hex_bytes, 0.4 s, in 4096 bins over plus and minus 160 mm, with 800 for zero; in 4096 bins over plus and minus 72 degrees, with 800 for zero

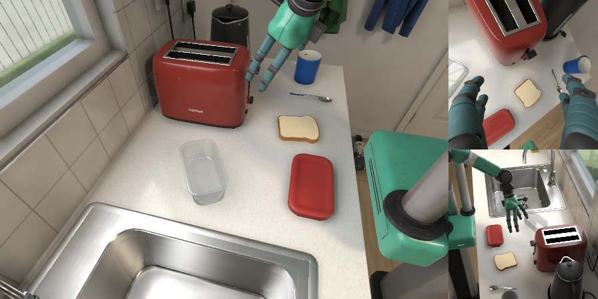R 114 270 525, -11 89 45, 65 -28 71, 126, tips 18 -74 147, 18 74 147, -18 74 147, -18 -74 147. Camera 502, -1 73 69, 100 1 0

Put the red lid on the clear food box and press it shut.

57F6508898C17854CA000800800800800800800800800800800800800
